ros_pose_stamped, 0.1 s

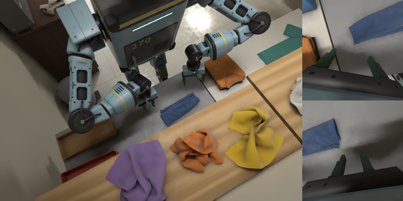R 267 -126 77, 22 0 -98, 0 -100 0, 40. L 263 165 80, 29 -2 -96, -46 -88 -12, 90. Base. Camera 610 -234 1045, -35 13 -93, 47 88 -6
right_pose: {position: {x: 0.2671, y: -0.1262, z: 0.0773}, orientation: {x: -0.994, y: 0.002, z: -0.112, w: 0.001}}
right_gripper: {position: 0.0396}
left_pose: {position: {x: 0.2634, y: 0.1650, z: 0.0805}, orientation: {x: -0.959, y: 0.242, z: -0.142, w: 0.028}}
left_gripper: {position: 0.0905}
base: {forward: 0.0000, left: 0.0000, turn_left: 0.000}

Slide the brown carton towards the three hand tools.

right_pose: {position: {x: 0.2625, y: -0.1602, z: 0.0865}, orientation: {x: -0.998, y: 0.001, z: -0.063, w: -0.001}}
left_pose: {position: {x: 0.2639, y: 0.1712, z: 0.0907}, orientation: {x: -0.945, y: 0.307, z: -0.107, w: 0.024}}
base: {forward: 0.0001, left: 0.0000, turn_left: 0.000}
